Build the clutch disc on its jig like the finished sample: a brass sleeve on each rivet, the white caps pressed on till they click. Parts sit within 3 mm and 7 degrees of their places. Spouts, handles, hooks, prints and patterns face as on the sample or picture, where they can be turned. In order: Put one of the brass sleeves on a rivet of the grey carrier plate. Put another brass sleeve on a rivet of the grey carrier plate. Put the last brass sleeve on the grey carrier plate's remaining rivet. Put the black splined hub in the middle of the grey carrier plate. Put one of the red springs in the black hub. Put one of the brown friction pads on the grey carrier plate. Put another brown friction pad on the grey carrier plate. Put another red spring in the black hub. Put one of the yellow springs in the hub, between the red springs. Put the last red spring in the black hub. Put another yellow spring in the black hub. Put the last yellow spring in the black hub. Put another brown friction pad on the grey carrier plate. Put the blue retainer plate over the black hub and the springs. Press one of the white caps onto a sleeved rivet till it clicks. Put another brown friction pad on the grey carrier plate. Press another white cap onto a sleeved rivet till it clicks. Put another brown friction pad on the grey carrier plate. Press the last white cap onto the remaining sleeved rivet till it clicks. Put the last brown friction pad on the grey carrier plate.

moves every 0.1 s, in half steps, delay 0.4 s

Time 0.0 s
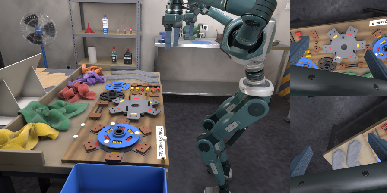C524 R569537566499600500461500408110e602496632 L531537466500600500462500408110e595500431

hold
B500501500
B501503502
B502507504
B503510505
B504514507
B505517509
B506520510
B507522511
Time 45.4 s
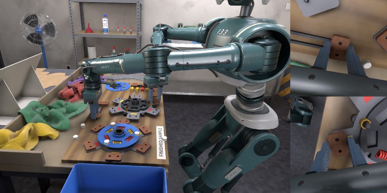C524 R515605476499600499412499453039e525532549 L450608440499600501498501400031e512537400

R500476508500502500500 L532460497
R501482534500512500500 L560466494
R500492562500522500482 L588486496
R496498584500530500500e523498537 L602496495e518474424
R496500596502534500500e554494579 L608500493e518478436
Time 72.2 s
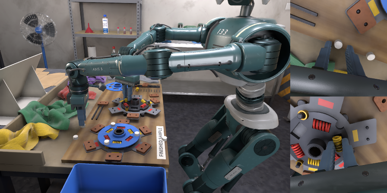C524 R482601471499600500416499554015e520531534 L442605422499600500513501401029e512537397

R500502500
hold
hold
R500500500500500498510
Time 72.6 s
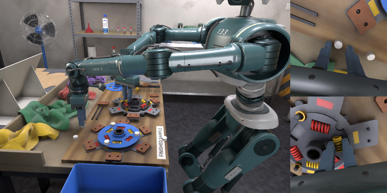C524 R482603470499600500416499554015e519532534 L442605422499600500514501401029e512537397

R500500500500500498505
hold
hold
hold
hold
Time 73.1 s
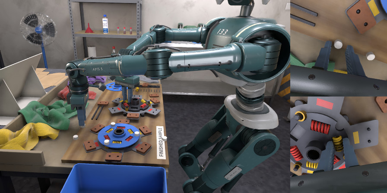C524 R482603470500600500416500554024e519533534 L442605422499600500514501401029e512537397

R500482500
R500468500
R500468500
R500478506
R505488528500492500500
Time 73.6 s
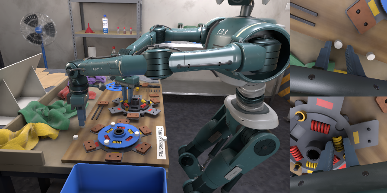C524 R482601470500600500416500554020e519532534 L442605422499600500514501401029e512538397

R509496556500482500508
R516500588500474500500
R521500612500466500500
R521500622500462500500
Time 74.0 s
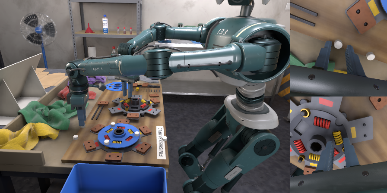C524 R483596475500600500414500551020e520529537 L442605422499600501513501401029e512538397

R521502624500462500500
R523514619500464500500
R521528614502466500500
R516536582502474498500
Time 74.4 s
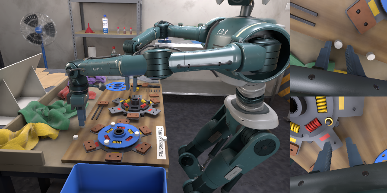C524 R487596496499600500405499530028e529528557 L442605422499600500513501401029e512538397

R509536548500484498500
R504522520500492500500
R500508506
hold
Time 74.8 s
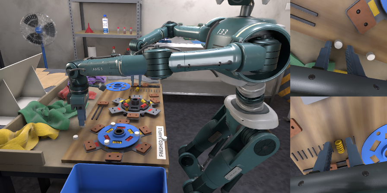C524 R491601520499600500400499506028e542531573 L442605422499600500513501401029e512538397

hold
R500508500500504500500e494494496
R500516500502506500500e496496496
R500516500e498504498
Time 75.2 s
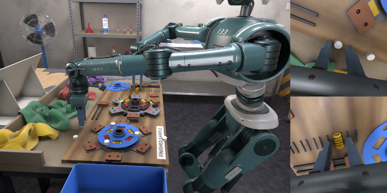C524 R492604522499600500400499502028e543532574 L442605422499600500514501401029e512537397

R500512498
R500506500
hold
R500500500500500500472
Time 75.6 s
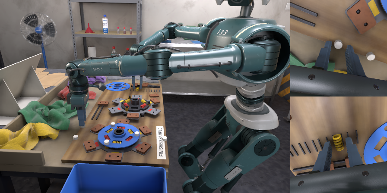C524 R492607522499600501400499505028e543532574 L442605422499600500513501401029e512538396

hold
hold
hold
hold
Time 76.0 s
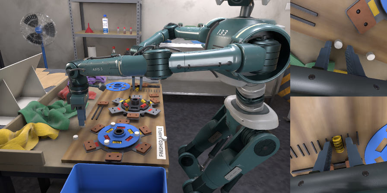C524 R492608522499600501400499505027e542532574 L442605422499600500513501401029e512538396

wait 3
R500474496500496500500
R500448484500490500500
R501434458500474500500
R500436432500456500500
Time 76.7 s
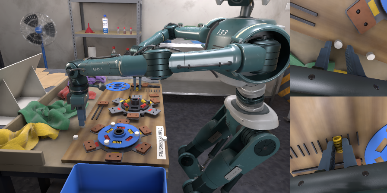C524 R492608522499600501400499505015e542532573 L442605422499600500514501401029e512538396

R500460416500446500500
R500488408500440500500
R500502408500440498500
R500500408498440498500
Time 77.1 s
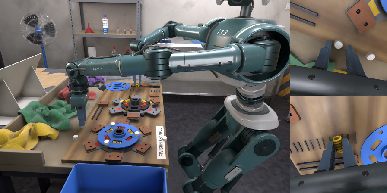C524 R492595513499600501401499485015e539527570 L442605422499600500513501401029e512538396

R500500408498440500500e462496437
R500500410498440500500
R502500410500440500500
R502502408500440500500
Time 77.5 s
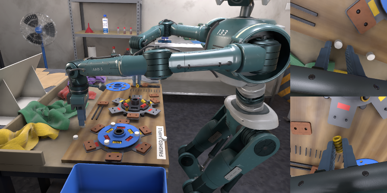C524 R492593493500600500419500442015e529527557 L442605422499600500513501401029e512538396

R500500408500440500500
R500498410498442500500
R500500420498448502500
R500504434500456502500
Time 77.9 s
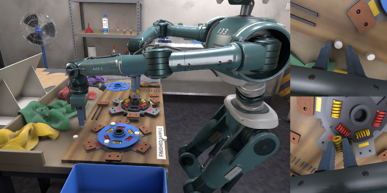C524 R492593472500600500453500412015e521527540 L442605422499600500513501401029e512537397

R499526462500474500500
R500546486
R500534498
hold
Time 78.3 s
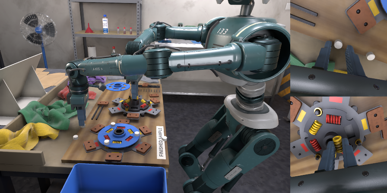C524 R492593456499600500488500401015e518529524 L442605422499600500514501401029e512537397

hold
R500500502
R498502502
R498504502500502500500
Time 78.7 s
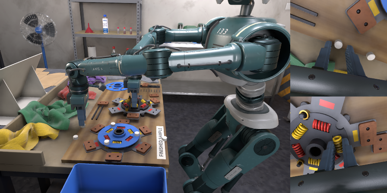C524 R491600453500600500495500400015e518533522 L442605422499600500513501401029e512537397

R498506500
R498508500
R500508500
R500508500
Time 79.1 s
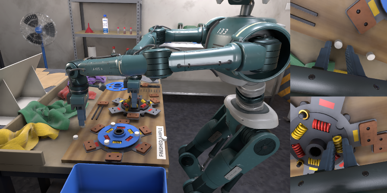C524 R491600453500600500495500400015e518533522 L442605422499600500513501401029e512537397

R500508500
R500506500
hold
R500502502
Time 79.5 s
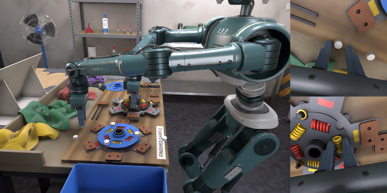C524 R491602453500600500494500400015e518534522 L442605422499600500514501401029e512537397

hold
hold
R500502500500500500510
R500502500500500500505
R500502502
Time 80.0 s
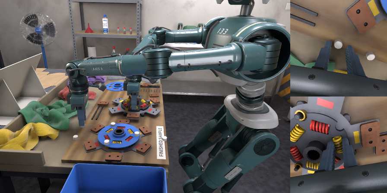C524 R491603453499600500494500400015e518534522 L442605422499600500514501401029e512537397

hold
hold
hold
R500478500
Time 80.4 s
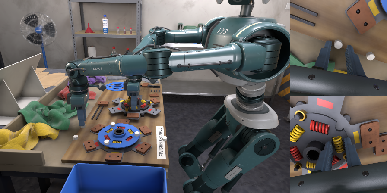C524 R491603453499600500494500400020e518534522 L442605422499600500514501401029e512537397

R498456500
R498458500
R492478504
R460492519
R429498532500500500524
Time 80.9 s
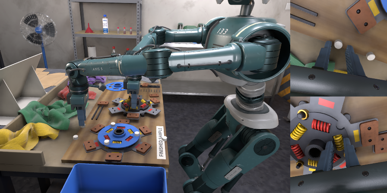C524 R491598453499600500494500400020e518532523 L442605422499600500513501401029e512537397

R405500544
R391500551500498502500
R393502549
R399506547
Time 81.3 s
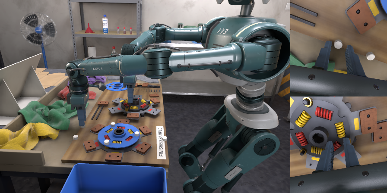C524 R483595457500600500494500400022e518531523 L442605422499600500513501401029e512537397

R423526536500498500500
R449556523
R470556513
R488528504
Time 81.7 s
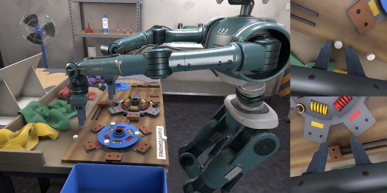C524 R460596468500600500495500400044e518533516 L442605422499600500514501401029e512537397

hold
hold
R500502500
R500506500
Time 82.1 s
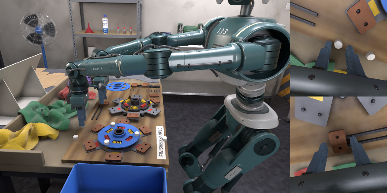C524 R452605472500600499496499400044e519539506 L442605422499600500514501401029e512537397

R502512500
R502514498
R500510500
R500504500500500502500
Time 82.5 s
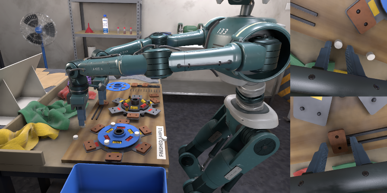C524 R452605472500600499496499400044e519540506 L442605422499600500514501401029e512537397

hold
hold
R498500500500500500476
hold
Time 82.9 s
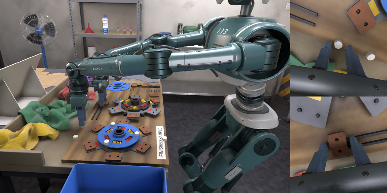C524 R453607472499600500496500400044e519541507 L442605422499600500513501401029e512537397

hold
hold
hold
hold
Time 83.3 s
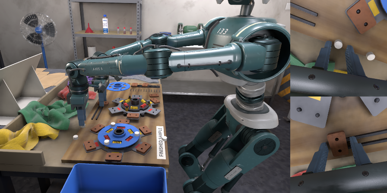C524 R452607472499600500496500400035e519541506 L442605422499600500513501401029e512537397

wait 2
R508474504
R516450508
R534452519
R555466527500500498500
R565474532
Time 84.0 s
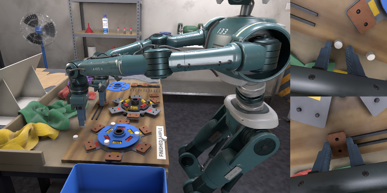C524 R453607472499600500496500400031e518539509 L442605422499600500513501401029e512537397

R581484538
R597494546
R605498551e533482601 Le500500498
R603502551e536486591
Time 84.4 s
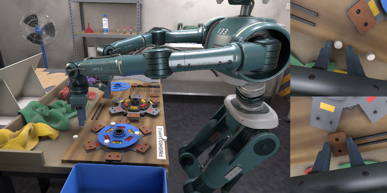C524 R464597477498600500496500400031e518533529 L442605422499600500513501401029e512537397

R581520540e530502563
R551540525e517512534
R524534511e508516514
R506512502500500498500e502506504
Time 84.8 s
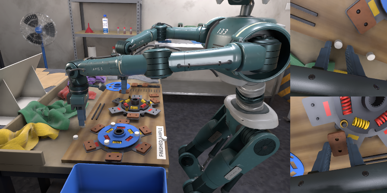C524 R483596486498600500496500400031e526529551 L442606422499600500513500401029e512537397

R502502500
hold
hold
R502500500
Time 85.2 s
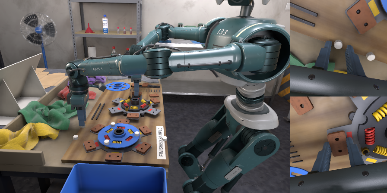C524 R492602491499600500496500400031e528532556 L442605422499600500514501401029e512537397

R502502500500498502500
R502506500
R500510500
R500510500
R500510500
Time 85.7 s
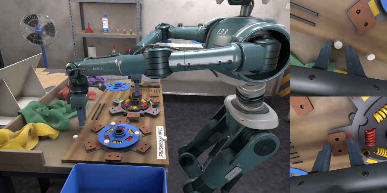C524 R493602491499600500496500400031e528532556 L442605422499600500513501401029e512537397

hold
hold
R500502500500500500510
R500502500500500500508
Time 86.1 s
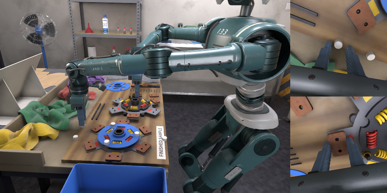C524 R493605491498600500497500400031e528533555 L442605422499600500513501401029e512537397

hold
hold
hold
hold
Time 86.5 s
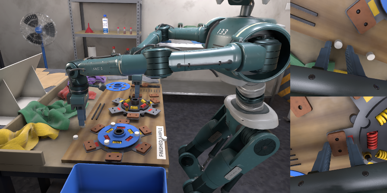C524 R493605491498600500497500400037e528533555 L442605422499600500513501401029e512537397

R500486500
R498474504
R483478524
R465492549500502500520
R446498577
R432500598
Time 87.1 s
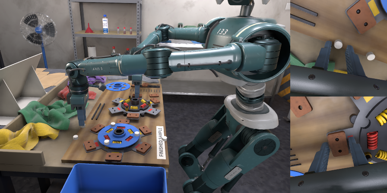C524 R493602491498600500497500400039e528531556 L442605422499600500513501401029e512537397

R427502606500502498500
R425502608
R425502608
R430504600502502502500
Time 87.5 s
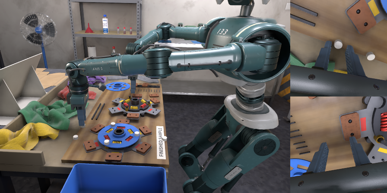C524 R484601504498600500496500400052e532531562 L442605422499600500513501401029e512537397

R450514571
R469524543
R486518518
R496506504
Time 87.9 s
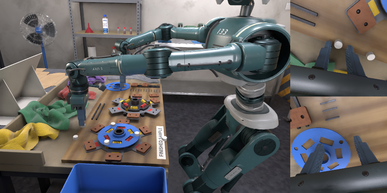C524 R466601531499600499494499400059e533533563 L442605422499600500513501401029e512537397

hold
hold
hold
R500508498 L500510500
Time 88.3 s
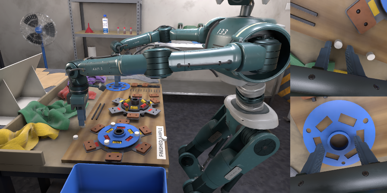C524 R462605537499600500494500400059e532535561 L442605422499600500514501401029e512537397

R500518498 L500520502502500498500
R500518498 L500522502
R498514500 L500518500
hold
L500502500
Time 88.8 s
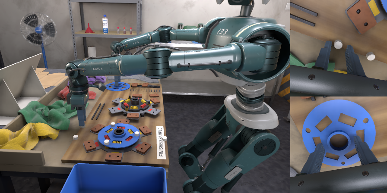C524 R462606536499600500494500400059e532536561 L442607422499600501513501401029e512539398

R500500500500500500476 L500500500500500500471
hold
hold
hold
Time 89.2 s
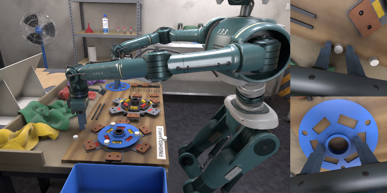C524 R462608536499600500494500400059e531537560 L442610422500600501514501401029e512540399

hold
hold
hold
hold
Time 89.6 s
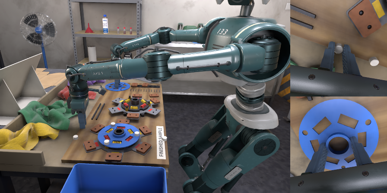C524 R462608537499600500494500400046e531537560 L442610422500600501514501401016e512540399

R502474498
R504448490498504500500
R513430464498514500500
R528430433500524500500e500458500 Le500498500
R538454411502534500500
R543484399500540498500
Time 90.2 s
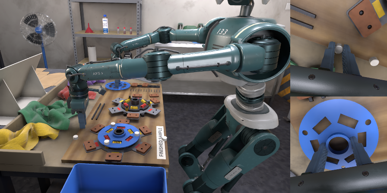C524 R462601535499600499491499400046e532535562 L442610422500600501514501401016e512540399

R545498395500542498500
R545498393500542500500
R545498391500542500500
R545498393498542500500
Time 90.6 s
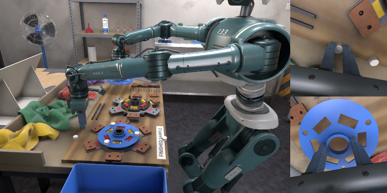C524 R470594517499600500469500405046e531529560 L442610422500600501514501401016e512540399

R545498395498542500500
R545498395500542500500e474492439
R545496395500542500500e476488435
R542498401500538500500
